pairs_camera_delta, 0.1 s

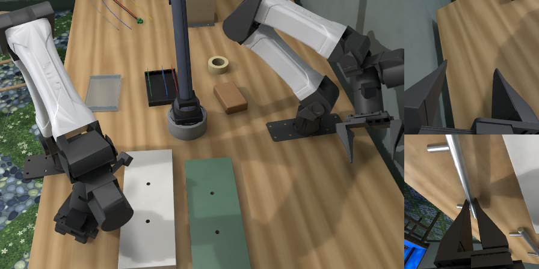R -232 172 839, -34 72 61, 91 41 1, 11. L 338 43 823, 3 98 -17, -87 11 48, 75. Camera 753, 0 -69 -72

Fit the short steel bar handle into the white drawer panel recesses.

R: position x=+10 y=-12 z=-12 rotation rx=-1.0 ry=+4.2 rz=-5.1 grip=-10
